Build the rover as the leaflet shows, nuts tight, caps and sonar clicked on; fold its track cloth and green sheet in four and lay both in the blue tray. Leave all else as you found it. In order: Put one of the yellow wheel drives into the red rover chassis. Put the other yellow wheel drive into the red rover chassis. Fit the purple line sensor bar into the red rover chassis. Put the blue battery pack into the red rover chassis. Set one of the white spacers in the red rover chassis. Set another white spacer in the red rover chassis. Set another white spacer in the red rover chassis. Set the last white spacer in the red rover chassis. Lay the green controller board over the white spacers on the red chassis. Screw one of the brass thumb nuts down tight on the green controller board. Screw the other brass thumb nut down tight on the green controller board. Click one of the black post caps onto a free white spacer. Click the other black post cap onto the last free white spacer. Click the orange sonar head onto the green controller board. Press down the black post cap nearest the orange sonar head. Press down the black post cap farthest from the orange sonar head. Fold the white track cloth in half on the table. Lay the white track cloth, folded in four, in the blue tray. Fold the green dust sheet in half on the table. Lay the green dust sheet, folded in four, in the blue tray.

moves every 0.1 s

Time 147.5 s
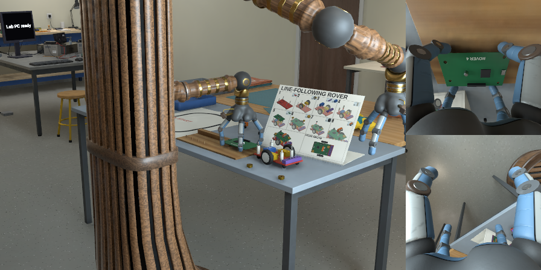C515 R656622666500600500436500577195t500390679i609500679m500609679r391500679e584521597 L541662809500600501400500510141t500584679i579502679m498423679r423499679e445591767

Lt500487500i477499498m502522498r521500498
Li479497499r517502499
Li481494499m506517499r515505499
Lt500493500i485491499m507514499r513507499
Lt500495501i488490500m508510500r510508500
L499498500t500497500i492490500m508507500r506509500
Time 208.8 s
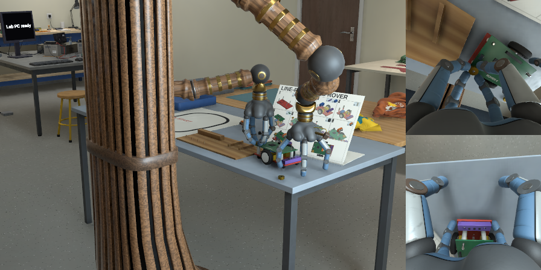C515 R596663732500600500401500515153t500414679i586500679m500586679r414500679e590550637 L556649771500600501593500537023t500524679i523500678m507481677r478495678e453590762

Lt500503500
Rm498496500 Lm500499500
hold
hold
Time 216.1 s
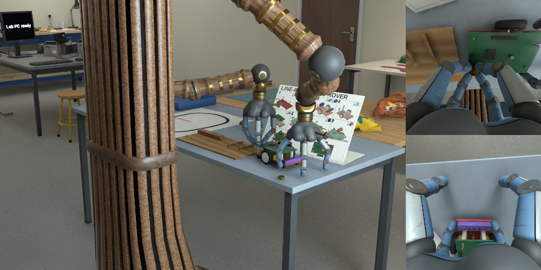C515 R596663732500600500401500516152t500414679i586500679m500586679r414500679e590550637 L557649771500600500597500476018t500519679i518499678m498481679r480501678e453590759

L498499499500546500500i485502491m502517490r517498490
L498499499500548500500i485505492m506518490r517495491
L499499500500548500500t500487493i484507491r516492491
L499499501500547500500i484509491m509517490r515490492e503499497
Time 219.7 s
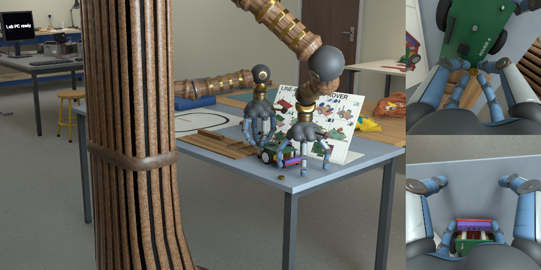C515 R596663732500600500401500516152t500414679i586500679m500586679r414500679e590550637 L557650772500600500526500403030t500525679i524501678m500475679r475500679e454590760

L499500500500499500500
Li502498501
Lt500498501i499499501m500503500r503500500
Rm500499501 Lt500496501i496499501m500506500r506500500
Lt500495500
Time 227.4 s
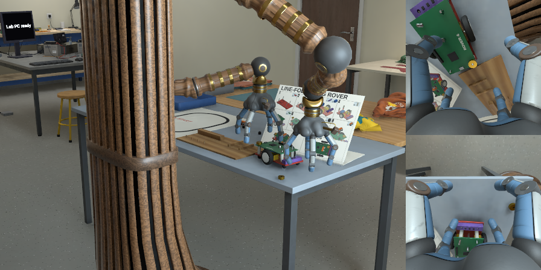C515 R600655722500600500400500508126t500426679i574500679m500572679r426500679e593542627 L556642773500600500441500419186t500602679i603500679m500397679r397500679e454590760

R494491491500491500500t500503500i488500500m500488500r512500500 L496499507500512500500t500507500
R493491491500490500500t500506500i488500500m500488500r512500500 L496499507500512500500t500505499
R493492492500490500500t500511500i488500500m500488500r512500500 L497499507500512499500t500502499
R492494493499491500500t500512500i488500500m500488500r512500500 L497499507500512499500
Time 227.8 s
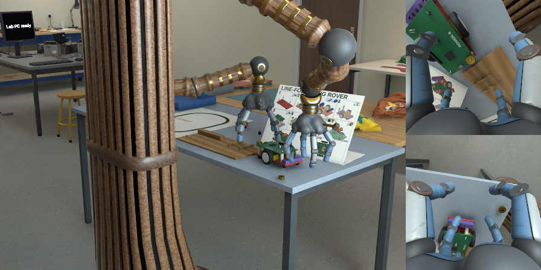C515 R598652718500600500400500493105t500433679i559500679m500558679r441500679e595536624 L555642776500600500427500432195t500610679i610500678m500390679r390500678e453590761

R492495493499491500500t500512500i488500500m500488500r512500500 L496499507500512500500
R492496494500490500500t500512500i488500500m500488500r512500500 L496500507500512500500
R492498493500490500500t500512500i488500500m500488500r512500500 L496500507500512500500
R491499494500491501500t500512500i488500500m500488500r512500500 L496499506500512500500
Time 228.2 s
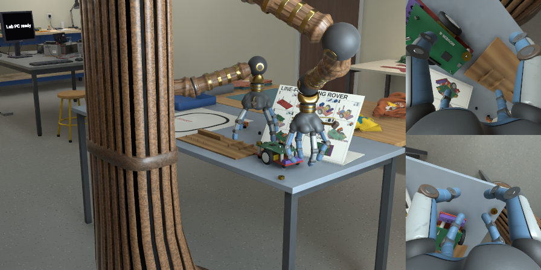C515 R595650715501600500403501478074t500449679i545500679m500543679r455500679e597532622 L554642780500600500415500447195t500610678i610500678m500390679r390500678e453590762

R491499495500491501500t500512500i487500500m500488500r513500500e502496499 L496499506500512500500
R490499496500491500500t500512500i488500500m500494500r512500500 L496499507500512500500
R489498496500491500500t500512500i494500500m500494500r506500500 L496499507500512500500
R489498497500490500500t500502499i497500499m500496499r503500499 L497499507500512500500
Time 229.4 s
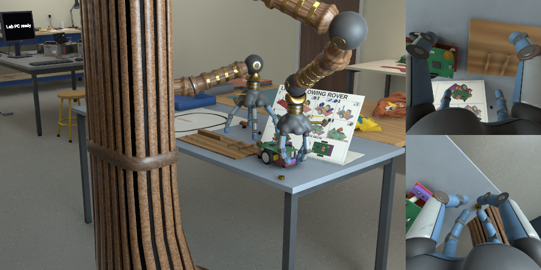C515 R582650710500600500421500438034t500471678i525500677m500525677r475500677e601525624 L551642789499600500400499502195t500610678i610500678m500390679r390500678e451590764

R488501497499491500500 L497499506500512499500
R488502497499490500500e502499504 L497499506500511500500
R487503497500490500500e501500503 L497500505500508500500
R487504497500491500500 L497500503500505500500
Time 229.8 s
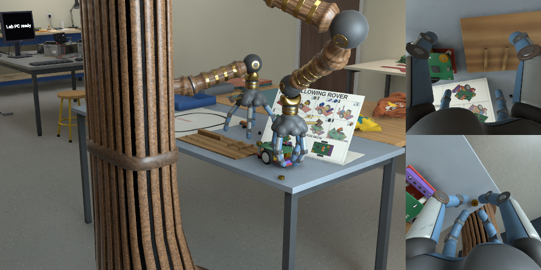C515 R577651709500600500432500427040t500470679i530500679m500529679r470500679e602524625 L550642791500600500402500518195t500610678i610500678m500390679r390500678e451590764

R487505497500491500500
R488505498500491500500
R490504499500493500500 L499499500
R493503499500496500500
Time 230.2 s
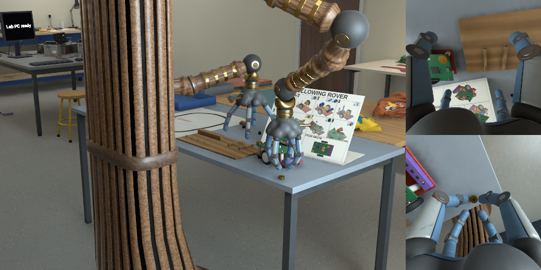C515 R573653708500600500442500419040t500470679i530500679m500529679r470500679e604524628 L550642791500600500402500520195t500610678i610500678m500390679r390500678e451590765

R496501499
hold
hold
hold
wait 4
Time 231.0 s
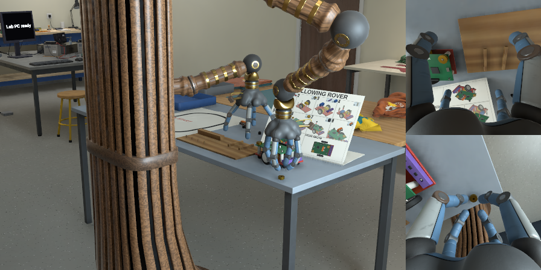C515 R572654708500600500442500418040t500470679i530500679m500529679r470500679e604525629 L550642791500600500402500520195t500610678i610500678m500390679r390500678e451590764

R499505500t500502500i498500500m500498500r502500500 L499504500
R498510500t500501499i498500499m500498499r502500499 L499508500
R498512500t500505498i492500497m500492497r508500497 L499510501
R498511500t500501500i499500500m500499500r501500500 L499510501
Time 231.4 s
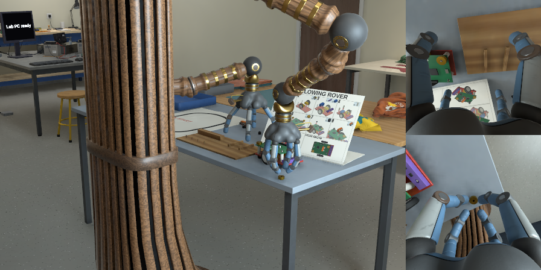C515 R572658708500600500442500418035t500472678i527500678m500527678r473500678e603527630 L550645792500600500402500520195t500610678i610500678m500390679r390500678e451590765

R499511499t500504499i494500498m500494498r506500498e496508501 L499509500
R499511499t500507497i489500495m500490495r511500495e496508501 L499509500
R498508500t500499501i501500501m500501501r499500501e498506502 L498509500
R498505500t500501500i498500500m500498500r502500500e499504502 L499509500
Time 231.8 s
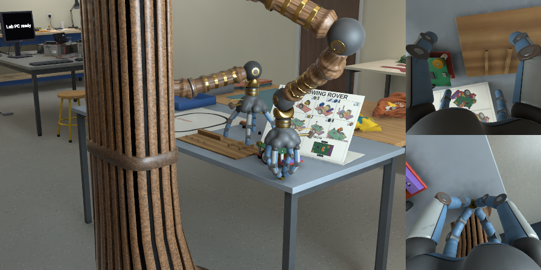C515 R572663707500600500442500418022t500477676i519500675m500519675r481500675e602530630 L550649792500600500402500520195t500610678i610500678m500390679r390500678e450590765

R499503500t500497503i507500504m500507504r493500504e499502501 L499509500
R499503500t500501500i499500500m501500500r501500500 L499509500
R499502500t500498501i504500502m500504502r496500502
hold
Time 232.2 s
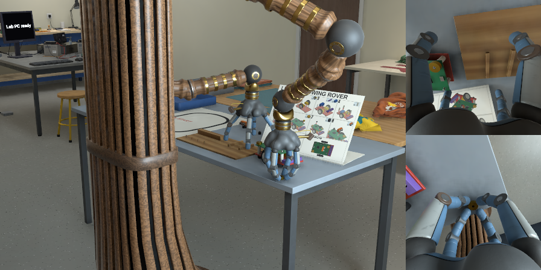C515 R572664707500600500442500418028t500475678i523500678m500523678r477500678e601531630 L550653792500600500402500520195t500610678i610500678m500390679r390500678e450590765

Rt500499501
hold
hold
R499500500
hold
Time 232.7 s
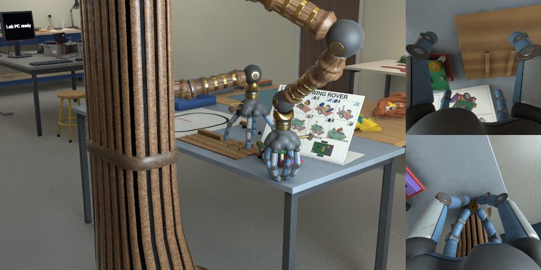C515 R572664707500600500442500418031t500474679i525500679m500525679r475500679e601531630 L550653792500600500402500520195t500610678i610500678m500390679r390500678e450590765

hold
hold
R499501500
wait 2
R498501500 L499500500
Rt500499500
hold
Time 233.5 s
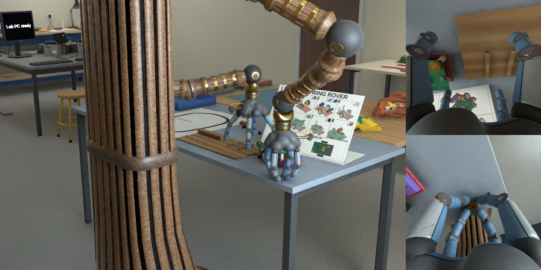C515 R572665707500600500442500418031t500474679i525500679m500525679r475500679e601531630 L550653792500600500402500520195t500610678i610500678m500390679r390500678e450590765

Rr499500500
hold
hold
R499500500i501500500
R499499500
Rm500501500
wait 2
Rt500505500i495500500m500495500r505500500
Rt500510500i490500500m500490500r510500500
Rt500504498i494500497m500494497r506500497
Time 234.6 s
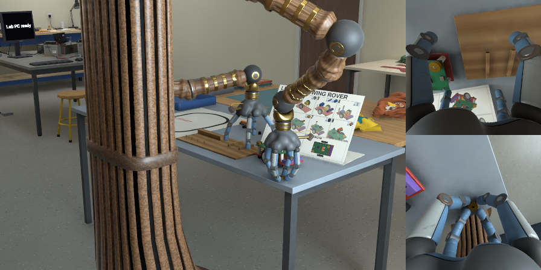C515 R572665707500600500442500418024t500479679i522500679m500522679r478500679e601531631 L550653792500600500402500520195t500610678i610500678m500390679r390500678e450590765

Rt500509495i487500493m500487493r513500493
Rt500511493i483500490m500483490r517500490
Ri485500492r516501492
Ri486500493m501485493
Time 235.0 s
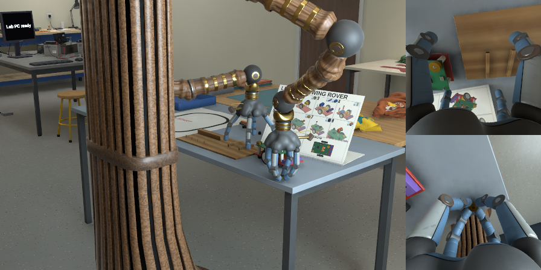C515 R572665707500600500442500418018t500481677i519500677m499519677r481499677e601531631 L550653792500600500402500520195t500610678i610500678m500390679r390500678e450590765

hold
Rm501485492
hold
hold
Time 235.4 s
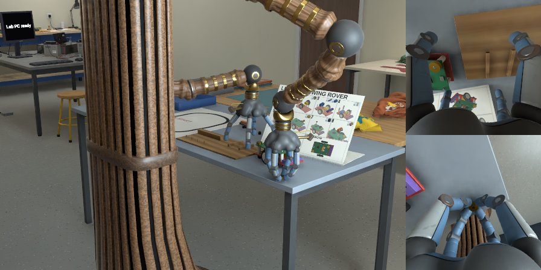C515 R572665707500600500442500418018t500482677i519500677m500519678r481500677e601531631 L550653792500600500402500520195t500610678i610500678m500390679r390500678e450590765

R498495500
R498491500
R499490500
R499490500
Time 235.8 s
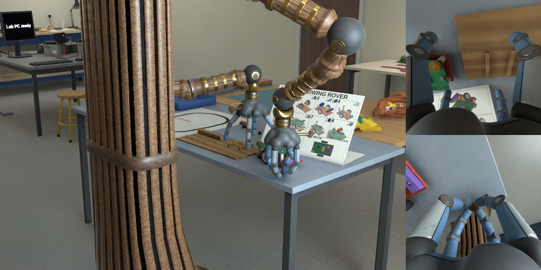C515 R572661707500600500442500418018t500482677i519500677m500519678r481500677e602529630 L550653792500600500402500520195t500610678i610500678m500390679r390500678e450590765

R499490500
R499490501
R499487503500498500500e504494501
R500483505500496500500e507490503
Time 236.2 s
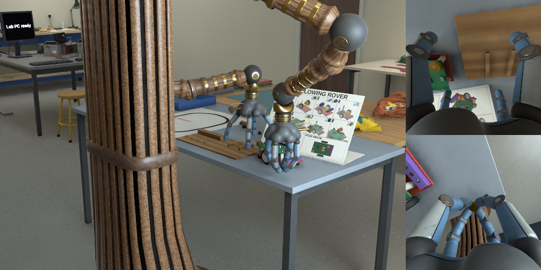C515 R572656708500600500444500417018t500482677i519500677m500519678r481500677e603527630 L550653792500600500402500520195t500610678i610500678m500390679r390500678e450590765

R503478510500495500500e511485509
R503474515500493500500e514482515
R504477518499492500500e514484518
R506481521500492500500e513486521
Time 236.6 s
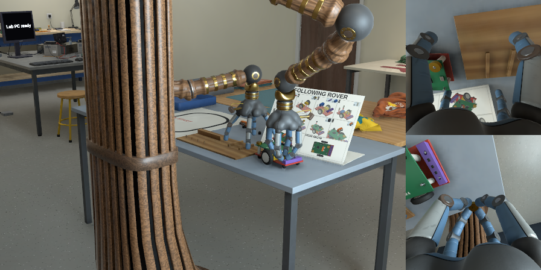C515 R574646715500600500453500411018t500482677i519500677m500519678r481500677e609520635 L550653792500600500402500520195t500610678i610500678m500390679r390500678e450590765

R508484524500493500500i486499492m501484491e513487525
R508487527500493500500e512489528
R509489530500493500500e511491529
R510492530500493500500e509493530
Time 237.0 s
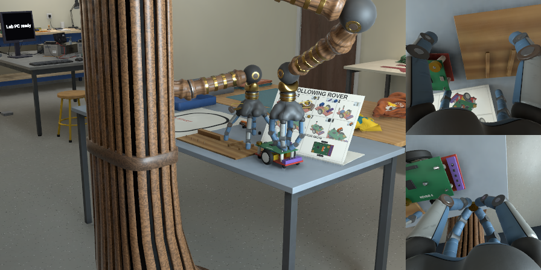C515 R579641727500600500464500407018t500481677i519500677m500519678r481500677e614515646 L550653792500600500402500520195t500610678i610500678m500390679r390500678e450590765

R510495530500493500500e508494529
R510497530500493500500e506497528
R509499529500493500500e505497528
R510500529501494500500e503498528
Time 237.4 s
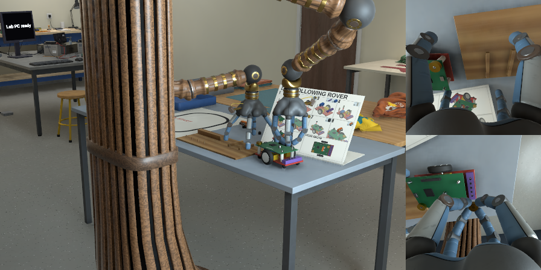C515 R584641741500600500474499403018t500481677i519500677m500519678r481500677e617513659 L550653792500600500402500520195t500610678i610500678m500390679r390500678e450590765

R510500529501494499500e502499527
R510501528501494499500e501501526
R508501523500495500500e500502523
R505501517500497500500
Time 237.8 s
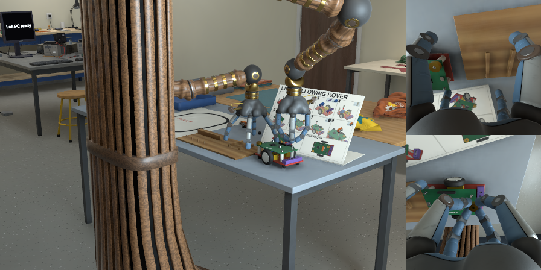C515 R588641752500600499482499402018t500481677i519500677m500519678r481500677e618513670 L550653792500600500402500520195t500610678i610500678m500390679r390500678e450590765

R502500508501498500500
R500499502
L498499500
hold
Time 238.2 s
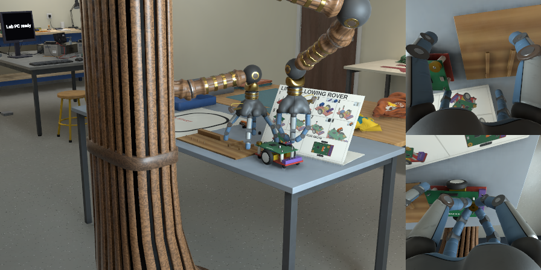C515 R589642753500600500483500402018t500481677i519500677m500519678r481500677e618513672 L550653792500600500402500520195t500610678i610500678m500390679r390500678e449590765

hold
hold
hold
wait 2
R499502500500494499500
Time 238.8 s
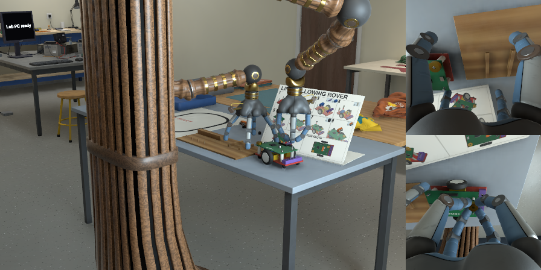C515 R589642753500600500484500401018t500481677i519500677m500519678r481500677e618513672 L550653792500600500402500520195t500610678i610500678m500390679r390500678e449590765

R499505500500487499500
R499505501500485500500
R499504501500485500500
R499504501500485500500
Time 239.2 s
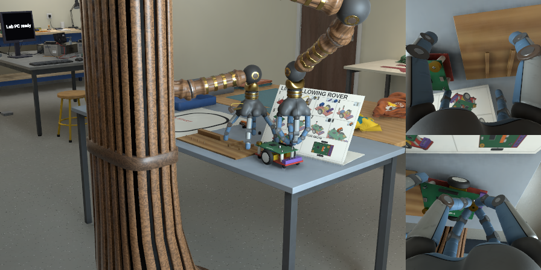C515 R589644754500600500507500400018t500481677i519500677m500519678r481500677e618511675 L550653792500600500402500520195t500610678i610500678m500390679r390500678e449590765

R498505500500486500500
R498503500500492500500
R499501500
hold
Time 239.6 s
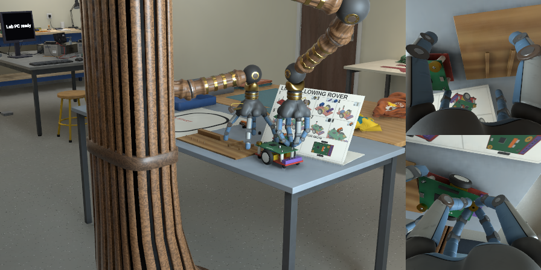C515 R589646754500600500517500401018t500481677i519500677m500519678r481500677e618510678 L550653792500600500402500520195t500610678i610500678m500390679r390500678e449590765

R499500500
hold
R498499500i486499493m500484491
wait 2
R499500500
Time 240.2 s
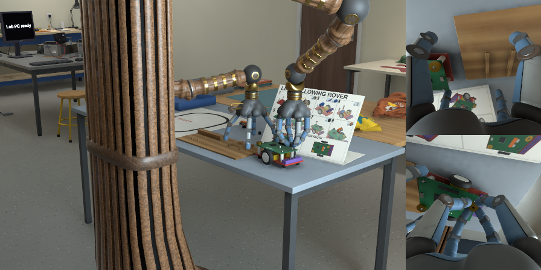C515 R589646754500600500517500401018t500481677i519500678m500519678r481500677e618510678 L550653792500600500402500520195t500610678i610500678m500390679r390500678e449590765

hold
R498501500
R498502500
R499502500
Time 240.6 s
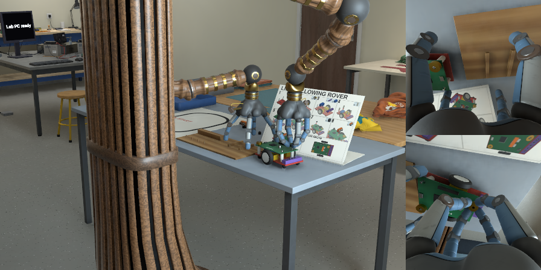C515 R589647754500600500517500401018t500481677i519500678m500519678r481500677e618511678 L550653792500600500402500520195t500610678i610500678m500390679r390500678e449590765

R499502500
hold
hold
hold
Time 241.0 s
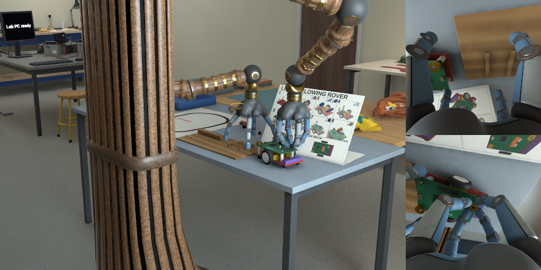C515 R589648754500600500517500401018t500481677i519500678m500519678r481500677e618512678 L550653792500600500402500520195t500610678i610500678m500390679r390500678e449590765

R499501500
R498503500
R498503500
R499502500
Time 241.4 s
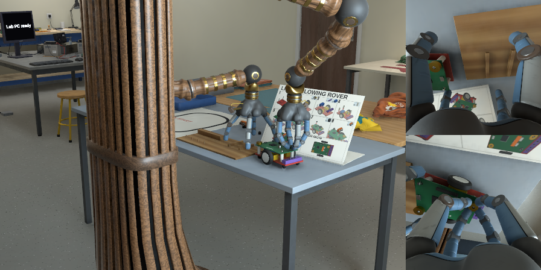C515 R589649754500600500517500401018t500481677i519499678m500519678r481500677e618512678 L550653792500600500402500520195t500610678i610500678m500390679r390500678e449590765

R499501500
hold
hold
R498500500500522500500
R498500500500545500500
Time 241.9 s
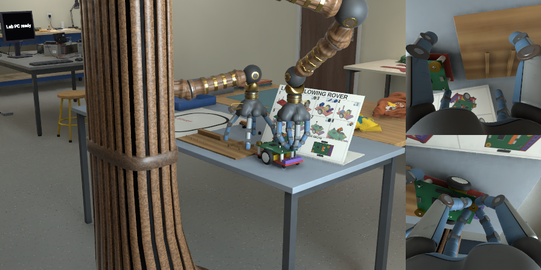C515 R589649754500600500503500400018t500481677i519499678m500519678r481500677e617515676 L550653792500600500402500520195t500610678i610500678m500390679r390500678e449590765

R498500500500552500500
R498501500500553500500
R498501500500553500500
R498500500500553500500t500510495r514500492
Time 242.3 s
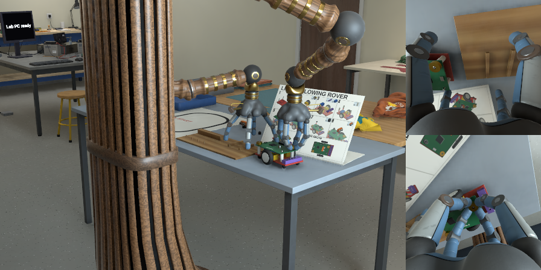C515 R589649754500600500430500428018t500481677i519499678m500519677r481500677e611528665 L550653792500600500402500520195t500610678i610500678m500390679r390500678e449590765

R498500500500553499500
R498500500499553499500
R498500500500553500500
R498501500500553500500
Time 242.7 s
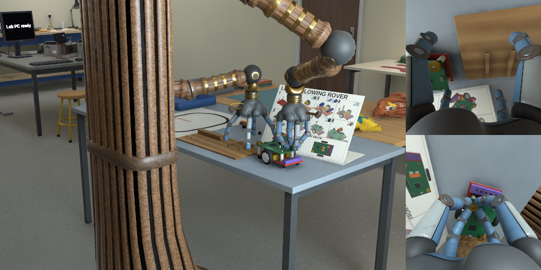C515 R589649754500600500400500501018t500481678i519499678m500518677r481499677e602543657 L550653792500600500402500520195t500610678i610500678m500390679r390500678e449590765

R498500500500553500500
R498500500500553499500
R498501500500552499500
R498500500500552500500
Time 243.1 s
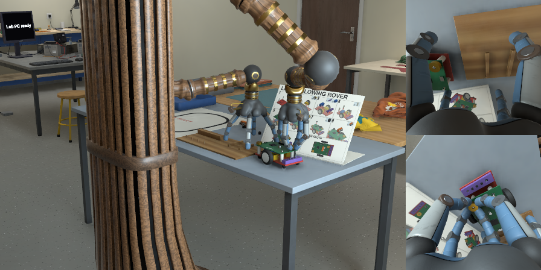C515 R589649754500600500432500573018t500481678i519499678m500518677r481499677e588558651 L550653792500600500402500520195t500610678i610500678m500390679r390500678e449590765

R498500500500553500500
R498500500499553500500
R498500500499553500500
R498500500500553499500
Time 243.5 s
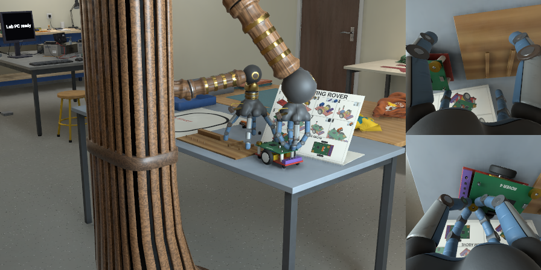C515 R589649754499600500506500600018t500481678i519499678m500519677r481499677e571572651 L550653792500600500402500520195t500610678i610500678m500390679r390500678e450590765

R498500500500553499500
R498500500499553499500
R498500500499553499500
R498500500500553499500
